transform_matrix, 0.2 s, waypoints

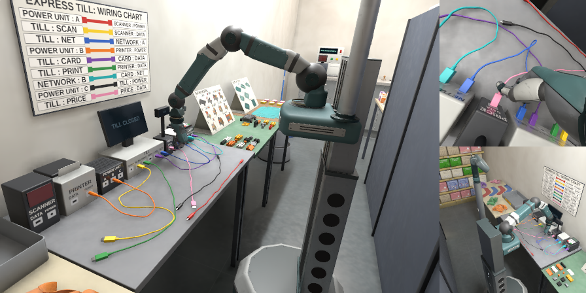R 640 1 861, 57 -19 -80, -76 25 -60, 0, tips 54 53 113, 20 53 123, 5 37 70. Base. Camera 107 1126 1343, 24 -90 -36, -96 -28 5
matrix: -0.307 -0.760 0.572 0.640 -0.952 0.245 -0.185 0.001 0.000 -0.602 -0.799 0.861; gripper: 0.000; thumb: 0.054 0.053 0.113; index: 0.020 0.053 0.123; middle: 0.005 0.037 0.070
base: 0.000 0.000 0.000

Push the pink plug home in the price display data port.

matrix: -0.308 -0.757 0.576 0.641 -0.951 0.246 -0.185 0.001 -0.002 -0.605 -0.796 0.860; index: 0.020 0.045 0.119; middle: 0.004 0.036 0.071
